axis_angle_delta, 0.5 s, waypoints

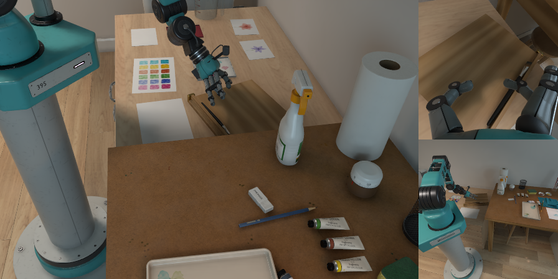R 403 419 88, 72 6 -69, 27 -94 20, 46, tips 0 -31 107, 19 86 109, 0 30 109, -19 86 109. Camera 904 -426 781, -41 61 -67, 82 57 2

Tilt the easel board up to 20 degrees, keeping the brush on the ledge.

position: -2.2 14.0 -2.4; rotation: -0.03 -0.31 0.95 34.1; gripper: 4.6; thumb: 0.0 0.0 0.0; index: 0.0 0.0 0.0; middle: 0.0 0.0 0.0; ring: 0.0 0.0 0.0
